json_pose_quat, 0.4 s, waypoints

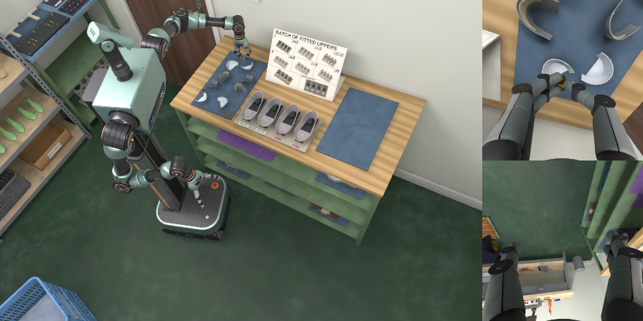R 362 -253 166, 37 0 -93, 26 96 10, 126, tips 0 -75 146, 12 74 147, -12 74 147. L 346 648 103, 0 -4 -100, -100 7 0, 2, tips 0 10 145, 12 -9 147, -12 -10 147. Base. Camera 861 -910 1726, -21 46 -86, 97 19 -14
{"right": {"position": [0.362, -0.253, 0.166], "rotation": [0.185, 0.138, 0.973, 0.024], "gripper": 0.126, "thumb": [0.000, -0.075, 0.146], "index": [0.012, 0.074, 0.147], "middle": [-0.012, 0.074, 0.147]}, "left": {"position": [0.346, 0.648, 0.103], "rotation": [0.013, 0.681, -0.732, 0.013], "gripper": 0.002, "thumb": [0.000, 0.010, 0.145], "index": [0.012, -0.009, 0.147], "middle": [-0.012, -0.010, 0.147]}, "base": [0.000, 0.000, 0.000]}

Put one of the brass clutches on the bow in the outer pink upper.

{"right": {"rotation": [0.186, 0.138, 0.973, 0.025]}, "left": {"position": [0.421, 0.553, 0.106], "rotation": [0.025, 0.480, -0.876, 0.032], "gripper": 0.000, "thumb": [0.000, 0.005, 0.143], "index": [0.012, -0.004, 0.145], "middle": [-0.012, -0.005, 0.145]}}
